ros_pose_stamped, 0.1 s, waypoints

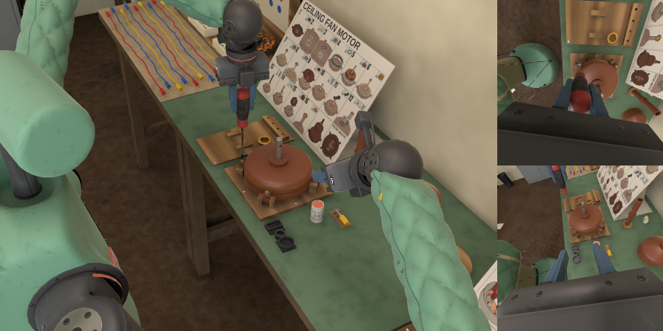R 576 -96 244, 2 77 -64, 100 -2 0, 46. L 550 220 215, 0 2 -100, 98 -20 0, 29. Camera 59 -757 963, 35 68 -65, 89 -46 -1
right_pose: {position: {x: 0.5759, y: -0.0960, z: 0.2444}, orientation: {x: -0.648, y: -0.633, z: -0.302, w: 0.297}}
right_gripper: {position: 0.0464}
left_pose: {position: {x: 0.5497, y: 0.2202, z: 0.2152}, orientation: {x: -0.776, y: -0.631, z: -0.005, w: 0.007}}
left_gripper: {position: 0.0288}

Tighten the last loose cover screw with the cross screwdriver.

right_pose: {position: {x: 0.5754, y: -0.0963, z: 0.2445}, orientation: {x: -0.648, y: -0.635, z: -0.301, w: 0.295}}
left_pose: {position: {x: 0.5498, y: 0.2197, z: 0.2103}, orientation: {x: -0.758, y: -0.652, z: -0.005, w: 0.006}}
left_gripper: {position: 0.0000}
